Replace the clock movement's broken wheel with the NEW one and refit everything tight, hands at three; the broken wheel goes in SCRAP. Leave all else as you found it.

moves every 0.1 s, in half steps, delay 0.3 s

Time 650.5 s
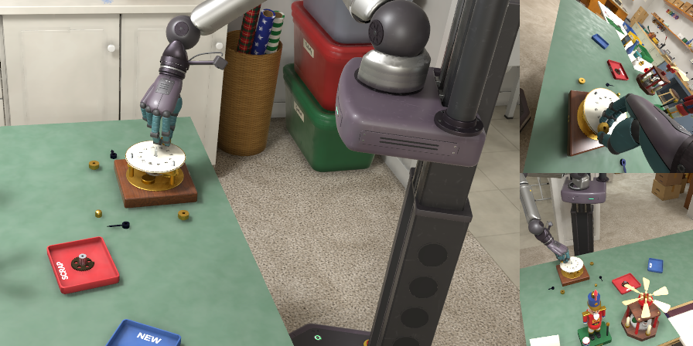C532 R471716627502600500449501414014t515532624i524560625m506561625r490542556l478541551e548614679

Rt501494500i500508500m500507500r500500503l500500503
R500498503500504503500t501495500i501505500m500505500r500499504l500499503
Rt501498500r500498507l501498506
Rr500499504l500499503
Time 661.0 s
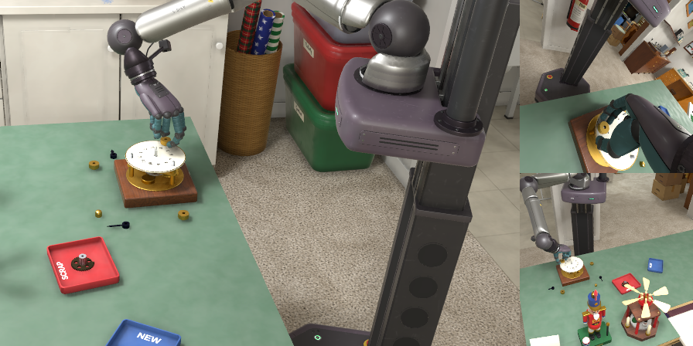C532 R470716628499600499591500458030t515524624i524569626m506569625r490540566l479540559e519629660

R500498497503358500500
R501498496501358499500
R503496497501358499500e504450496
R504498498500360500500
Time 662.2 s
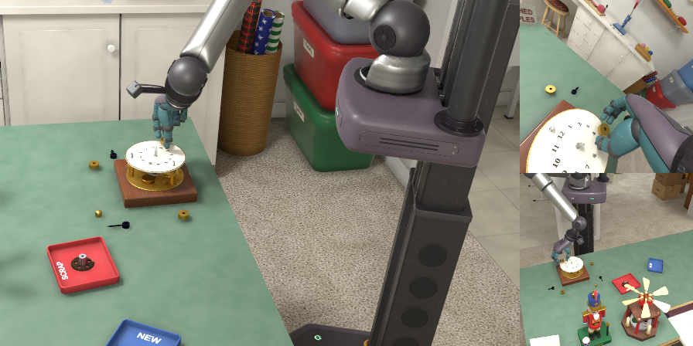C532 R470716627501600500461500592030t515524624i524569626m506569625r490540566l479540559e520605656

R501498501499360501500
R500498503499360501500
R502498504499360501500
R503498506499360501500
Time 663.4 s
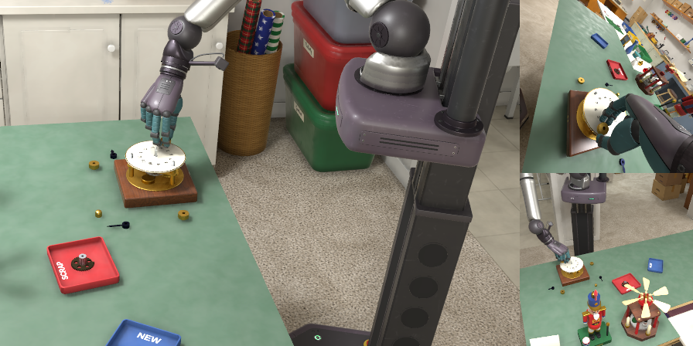C532 R471716627500600500480500402020t515529625i524562626m506565625r490540566l479540559e533602667

Rt501514495i498491496m499494496r500500498l500500498
R500498500500530500500t502521492i498487495m499491495r500500497
R500498500500574500500t502521492m499490495l501500497
R501496499500614500500m500490496r500500497
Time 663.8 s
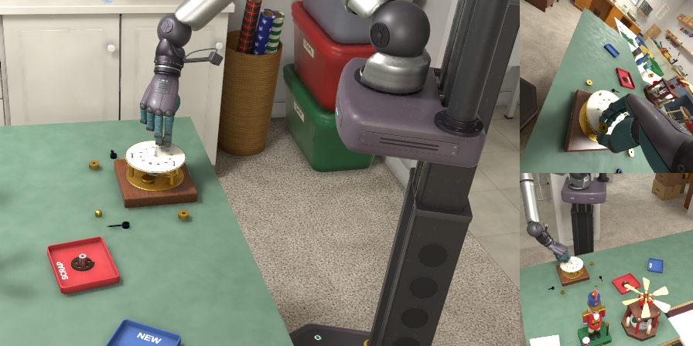C532 R471716627500600500485500401016t515531625i524561626m507562626r490540566l479540559e532602667

R501496499500634503500i497488496r500500497l501501498
R500496497501640501500m500491497l500500498
R500496497501642501500t503521493r500500497l500500498
R499496499500642500500e485490486
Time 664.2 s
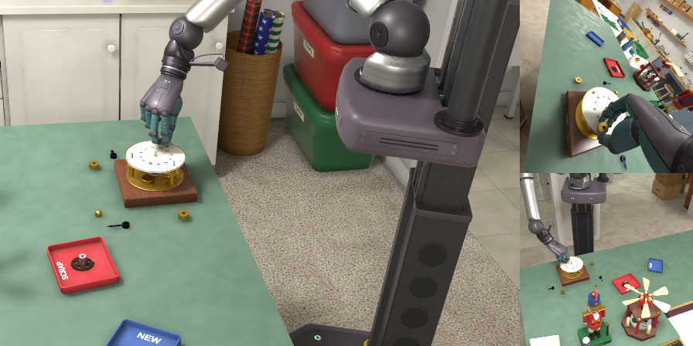C532 R471716628501600500453500411013t515532624i525560625m506561624r490540562l479540556e537599668

R500498497501640501500r500501497l500501498
R501498499501640501500e445522473
R500498497503640500500e425530460
R499496499503640500500t505523492i498491497m500493497r500501499l500501498
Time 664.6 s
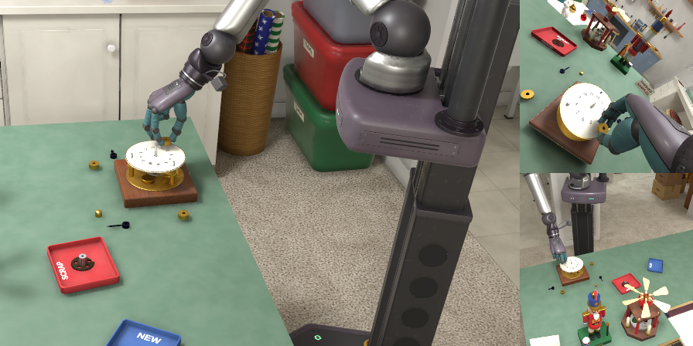C532 R470716627500600499401500486013t514531624i524559625m506560625r490540559l479540554e538594667

R499496499501640499500e416548449
R499496499501640499500
R499498499501642499500t506523492m500492496r500501499e432562458
R499498499501642499500
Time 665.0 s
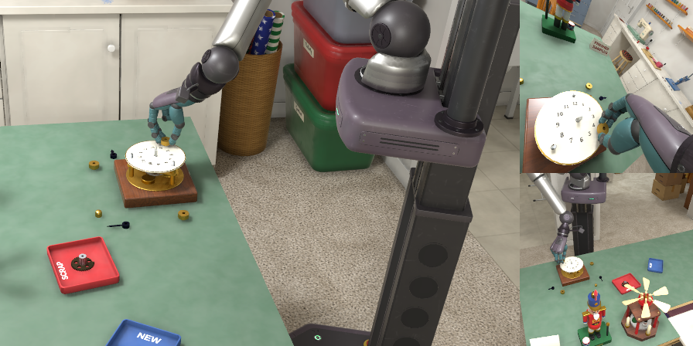C532 R470716627500600499417500555013t513531624i524559625m506560625r490541557l478541552e529598662

R497498497503642500500
R497496497500640500500e462566476
R496496499500640500500
R497498500500640500500t506521492i497489496r500501500
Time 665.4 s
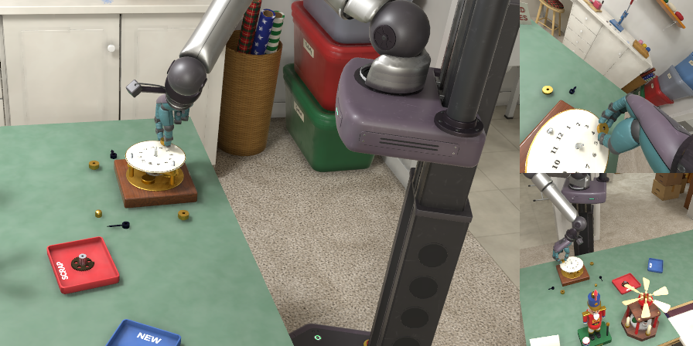C532 R470716627500600500495500600013t513532624i524559625m506561625r490542556l478542551e515610653

R497498500500642500500
R499498501500642500500
R499498501499642501500
R499498501499640501500
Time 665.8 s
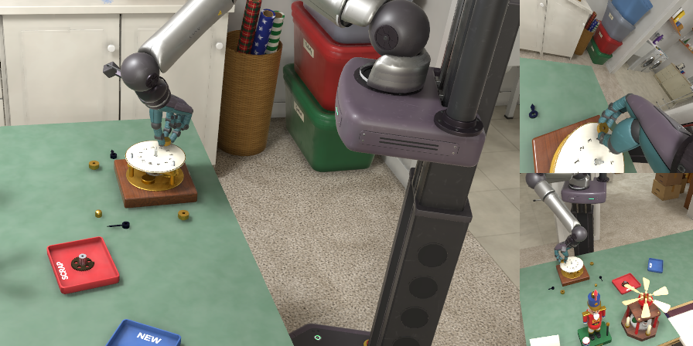C532 R470716627500600500563500578013t514532624i524560626m506561625r490543556l478542551e512618652

R499496501499640501500e546538554
R500498503499642501500
R500498503500642500500
R501496501500642500500
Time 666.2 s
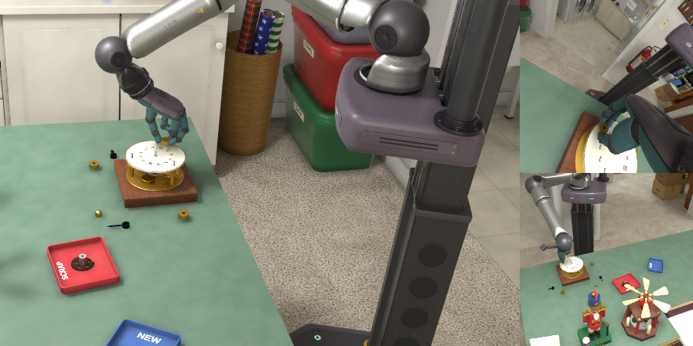C532 R470716627500600500600500505013t515533624i524561626m506561625r490543556l478542551e514626655

R501496501500640500500
R501496501500640503500
R501496501500642503500t503520493i497487495
R503496500500642503500
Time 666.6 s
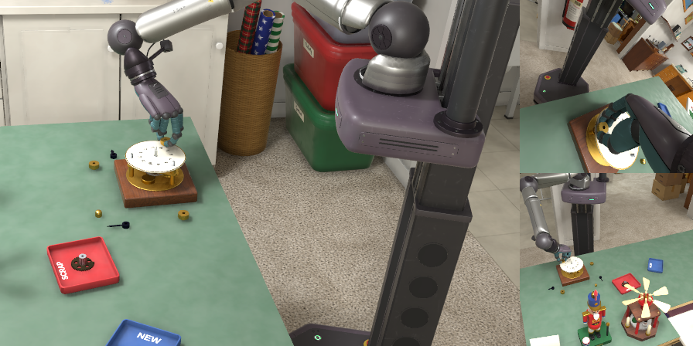C532 R470716627501600500563500422013t516533624i524561626m506561625r490543556l478542551e529630670

R501498499500642503500
R501498499500638503500
R500498497500634503500
R501496499500612503500
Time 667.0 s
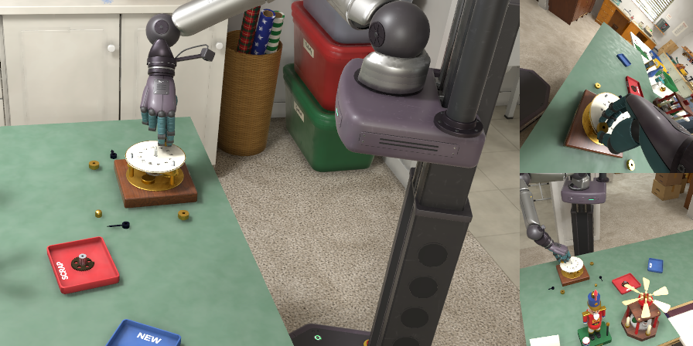C532 R470716628501600501495501400013t515533624i524561626m506562625r490543556l478542551e544626678

R500496500500570503500
R499496501500532503500
R499496501
Rt508521493i498489496
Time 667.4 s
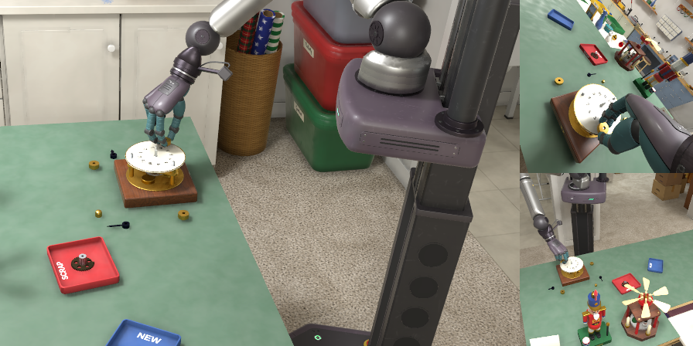C532 R471716627501600500422501437013t513532624i524560625m506562625r490543556l478542551e546602674

hold
Rt504512497i499494498m500494498
Rt500501500i499500500m500499500
Rt500498500i499502500m500502500
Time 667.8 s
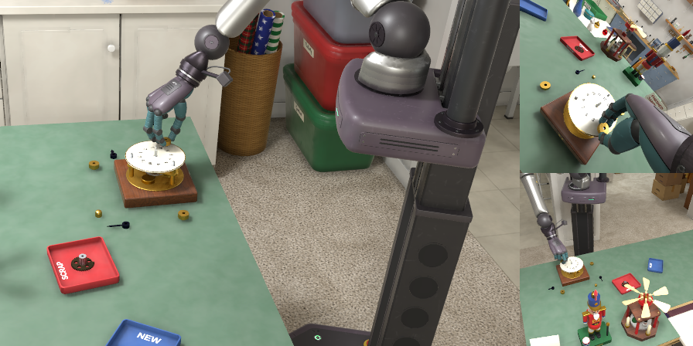C532 R471716627500600500417500444013t513532624i524559625m506562625r490543556l478542551e545600673

Rt500496500i499504500m500504500
Rt501493500i500508500m500508500r500499502l500499501
Rt502494499i500509499m500506500r500498503l500499503
Rt502496500i500506500r500497505l501498506
Rt502499500i500502500r500499506l500500504
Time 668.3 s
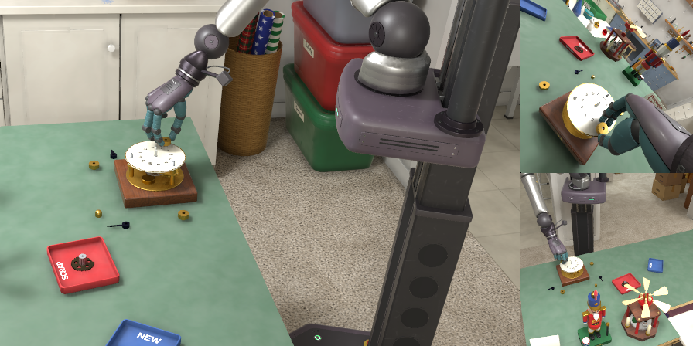C532 R470716627500600500417500444023t512528624i524564626m506566625r490543556l478541551e545600673

R503492497500492500500i500499500r500499505l500500502
R501478499500474500500r500500504l500500502
R499468499500450500500
R494468500500422500500r500500502
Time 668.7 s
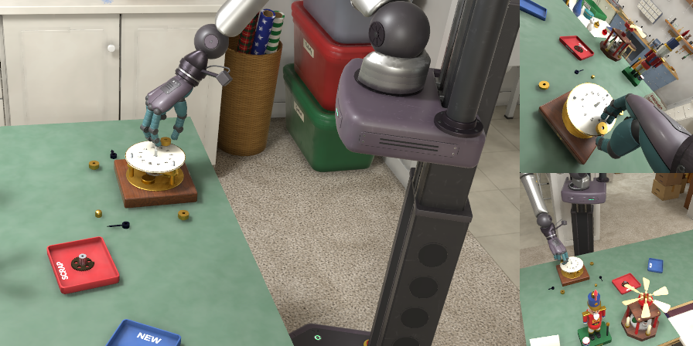C532 R470716628500600500417500444031t515524624i524570625m506569625r490540562l478540556e545600673

R489476500500402500500l500500502
R483482501499390499500
R479488499499386499500l501499502
R477492498499386499500
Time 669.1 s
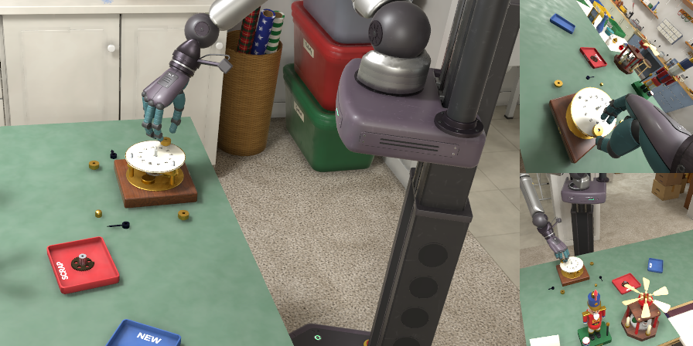C532 R470711627500600501439501421030t515524624i524569625m506569625r490540566l478540558e551609679

R476494497500386500500
R474496495500386500500
R472500495501386499500
R467502497501386499500
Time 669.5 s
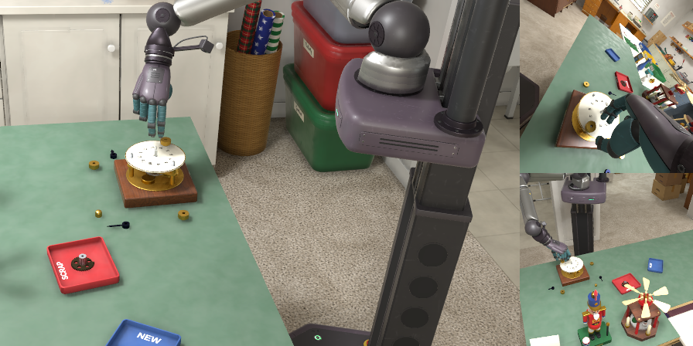C532 R465710628499600500510500400030t515524624i524569625m506569625r490540566l479539560e539627676

R465504497501384499500
R463504498501384499500
R462506497503384500500
R459510497503386500500
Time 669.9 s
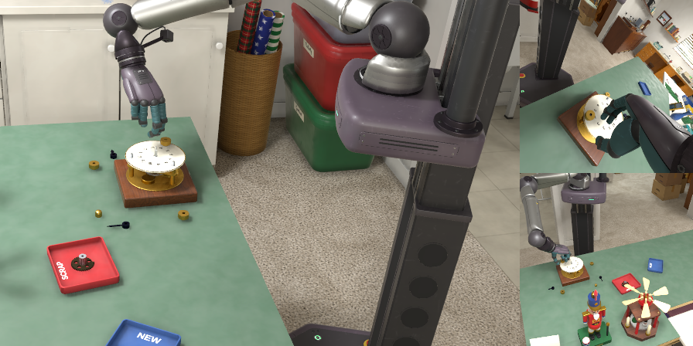C532 R459710627499600499570500428030t515524624i524569625m506569625r490540566l479539560e520631661

R456512497503386500500
R452516499503386500500
R449518499501386501500
R448520500501384501500
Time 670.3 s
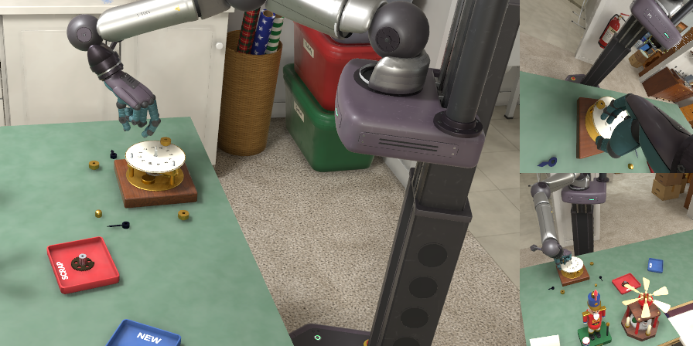C532 R453712627500600499598500480030t515524624i524569625m506569625r490540566l479539560e509632648

R446524499503384503500
R445528500503384503500
R443536499503386503500
R442546500501386501500
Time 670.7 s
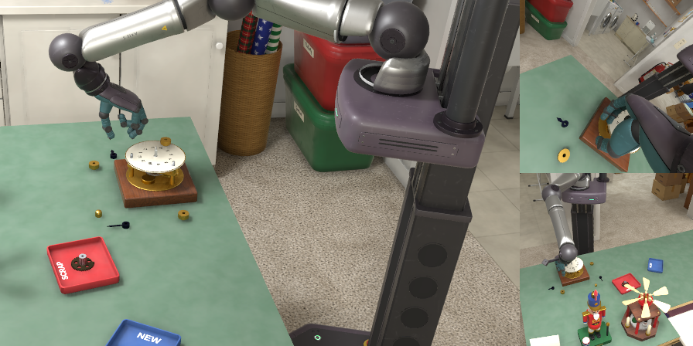C532 R444716627501600499585500553030t515524624i524569625m506569625r490540566l479539560e500632632

R448554500501396501500
R459558500500420503500
R473550499500450503500
R487532499500476503500
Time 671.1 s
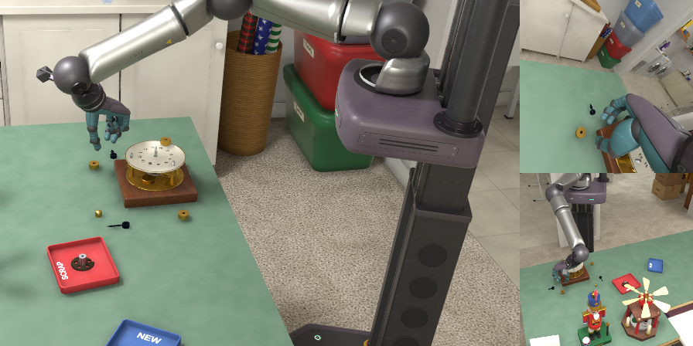C532 R435722627501600500542500591030t515524624i524569625m506569625r490540566l479539560e499631629

hold
R500502500
hold
hold
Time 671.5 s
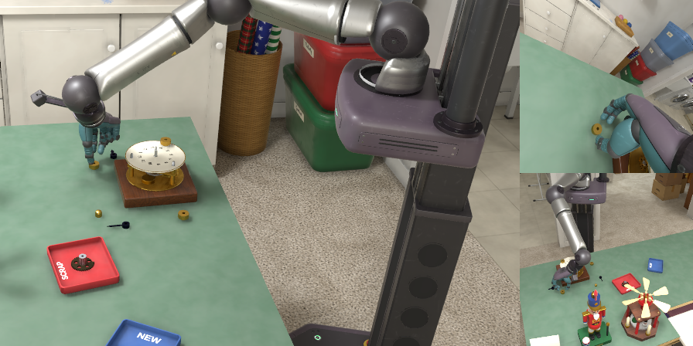C532 R430730627501600500514500599030t515524624i524569625m506569625r490540566l479539560e499633628

hold
hold
R503498503
hold
hold
R501498501
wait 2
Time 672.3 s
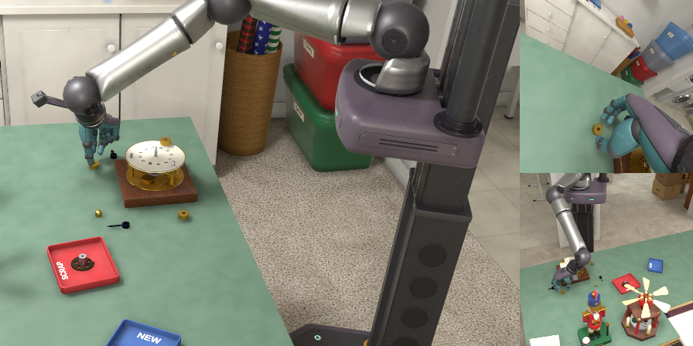C532 R430730627500600500514500599030t515524624i524569625m506569625r490540566l479539560e499633629

R501514501
R502526504
R503534503
R501528501t500505500i500496500m500495500
R501518501
R501508501i500496500m500495500
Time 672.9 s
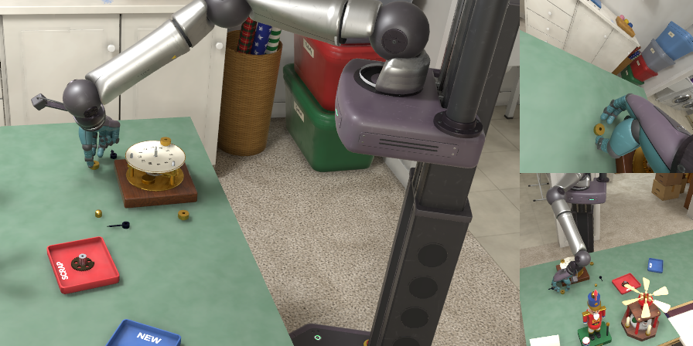C532 R430734627500600500514500599030t515524624i524569625m506569625r490540566l479539560e499636628

Rt500504500i500496500m500495500
Rt500504500i500496500m500495500
Rt500504500i500496500m500495500
Rt500499500i500495500m500501500
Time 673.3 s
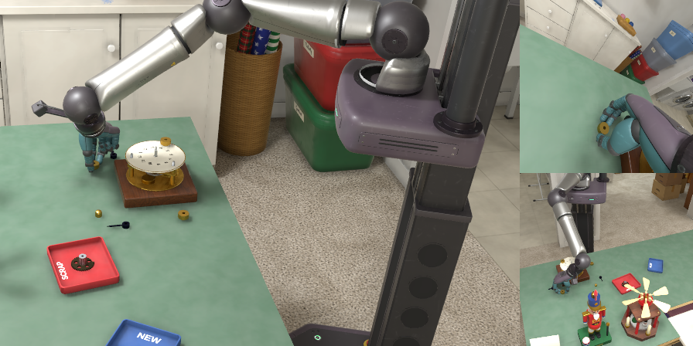C532 R430736627500600500514500599020t515529624i524564625m506564625r490540566l479539560e499638627

Ri500495500m500501499
R503496500t500503499i499500500m500498499
R503480500500496500500t501511498i499499499m500494499r500500499l500500499
R506460500500488500500t501516496i499497498m500492498r500500497l500500497
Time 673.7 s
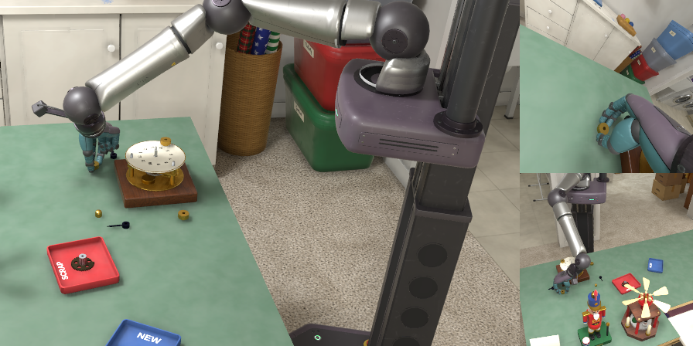C532 R430736627500600500514500599018t515529625i524560626m506562626r490540566l479539560e499638627

R510438495500462500500t501512497m500494498l501500497
R517428491499434501500t500512496i499494498m499492496r500500497
R524432487500412500500r500500497l501501497
R528444485500402500500t501514496m499491496
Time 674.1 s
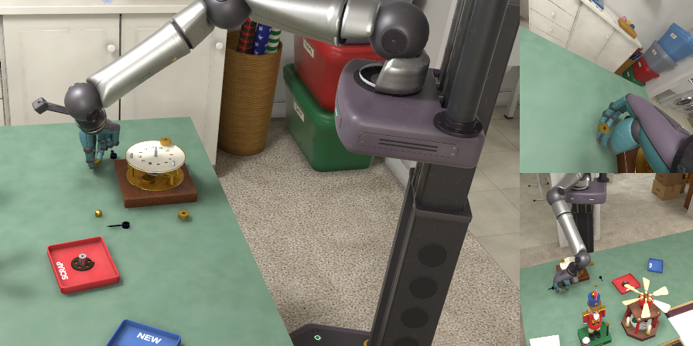C532 R430732627500600500510500600015t516531624i523560625m507562626r490540564l479539558e499635628

R529456484500398500500t501516495i499494498r500500497
R529464481500398500500t501518495i499493498m500491496r499500497l500500498
R531468482500398500500l500500498e554438562
R529472481500398500500t500517495r500501497l500500498e557450562
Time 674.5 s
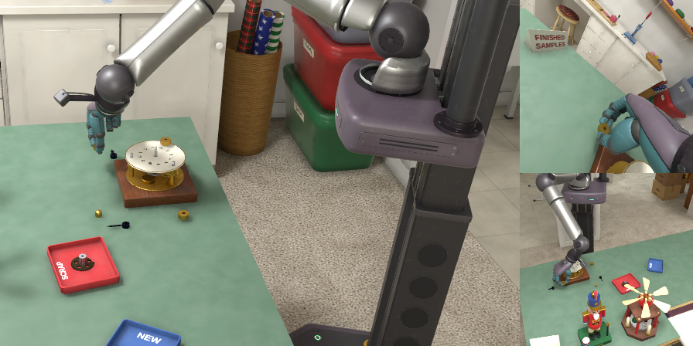C532 R434721624500600500453500588014t516531624i523560625m506561625r491540561l479540555e507614641

R528474482499398499500r500501498l500501498
R526478484497398500500
R526480484497398500500
R526482484499398501500m499490496r500501499l500501499
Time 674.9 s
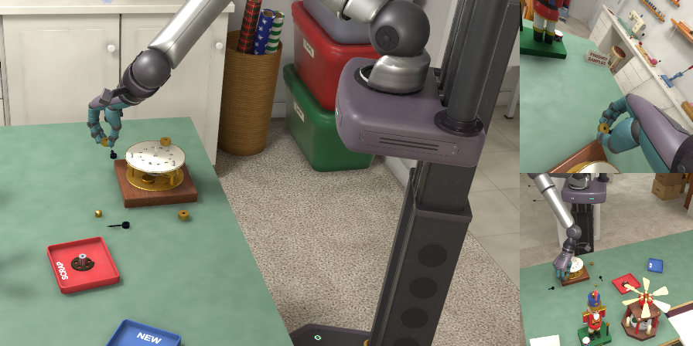C532 R438716622500600501415500552014t516532624i523560625m506561625r490540558l479540552e514606649

R525484482499398501500
R525484482499398501500
R524484484499398501500m500490496r499502499
R525484482500398500500e468466426
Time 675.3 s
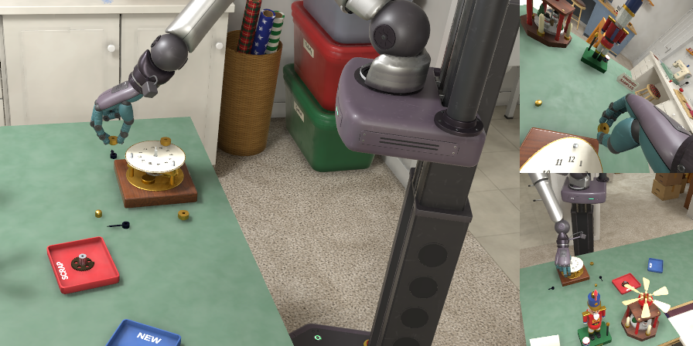C532 R443713619500600500400500494014t515532624i523560625m506561625r490541557l478541551e521598654

R526488484499398499500e468490443
R528490482500398497500
R526492484499398499500
R526496481500398500500
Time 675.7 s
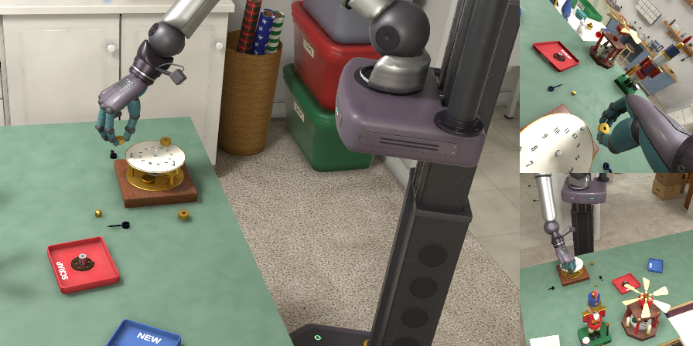C532 R447711616499600501422500438014t515532624i523560625m506561625r490543556l478542551e519588644

R526504484499406499500
R522508485499418499500
R514508491500446497500
R507502496500472500500
